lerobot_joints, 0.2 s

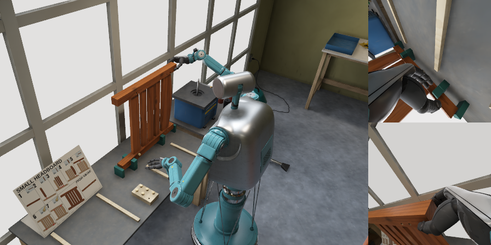R joints 91 49 -49 75 112 -56 43, 642 -216 542, 0 94 -34, 100 0 0, 38, tips 16 18 125, 21 71 125, 5 71 125. L joints 16 46 -48 119 -20 -47 -26, 493 233 93, 81 46 -37, -35 88 32, 44, tips 15 -17 124, 21 -76 125, 4 -77 125. Torso joints 242. Base. Camera -380 1364 1474, 40 -70 -59, -85 -53 6
{"right_j1.pos": 90.5, "right_j2.pos": 49.5, "right_j3.pos": -48.5, "right_j4.pos": 75.1, "right_j5.pos": 112.0, "right_j6.pos": -56.0, "right_j7.pos": 43.4, "right_grip.pos": 40, "right_thumb_x.pos": 15.7, "right_thumb_y.pos": 17.8, "right_thumb_z.pos": 124.7, "right_index_x.pos": 21.2, "right_index_y.pos": 71.1, "right_index_z.pos": 125.4, "right_middle_x.pos": 4.7, "right_middle_y.pos": 71.5, "right_middle_z.pos": 125.2, "left_j1.pos": 16.0, "left_j2.pos": 46.2, "left_j3.pos": -47.6, "left_j4.pos": 118.5, "left_j5.pos": -19.6, "left_j6.pos": -46.7, "left_j7.pos": -26.0, "left_grip.pos": 46, "left_thumb_x.pos": 14.8, "left_thumb_y.pos": -17.2, "left_thumb_z.pos": 124.1, "left_index_x.pos": 21.0, "left_index_y.pos": -76.1, "left_index_z.pos": 125.4, "left_middle_x.pos": 4.0, "left_middle_y.pos": -76.7, "left_middle_z.pos": 125.4, "t1.pos": 241.9, "forward.pos": 0.0, "left.pos": 0.0, "turn_left.pos": 0.0}

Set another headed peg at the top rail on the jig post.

{"right_j1.pos": 90.5, "right_j2.pos": 49.5, "right_j3.pos": -48.6, "right_j4.pos": 75.1, "right_j5.pos": 112.0, "right_j6.pos": -55.9, "right_j7.pos": 43.4, "right_grip.pos": 25, "right_thumb_x.pos": 18.4, "right_thumb_y.pos": 55.8, "right_thumb_z.pos": 111.7, "right_index_x.pos": 20.2, "right_index_y.pos": 46.2, "right_index_z.pos": 117.4, "right_middle_x.pos": 4.8, "right_middle_y.pos": 55.6, "right_middle_z.pos": 119.4, "left_j1.pos": 12.7, "left_j2.pos": 46.4, "left_j3.pos": -43.5, "left_j4.pos": 121.5, "left_j5.pos": -17.2, "left_j6.pos": -50.1, "left_j7.pos": -20.0, "left_grip.pos": 46, "left_thumb_x.pos": 14.5, "left_thumb_y.pos": -16.6, "left_thumb_z.pos": 124.5, "left_index_x.pos": 20.6, "left_index_y.pos": -76.3, "left_index_z.pos": 125.3, "left_middle_x.pos": 4.0, "left_middle_y.pos": -76.8, "left_middle_z.pos": 125.3, "t1.pos": 241.8, "forward.pos": 0.0, "left.pos": 0.2, "turn_left.pos": 0.0}
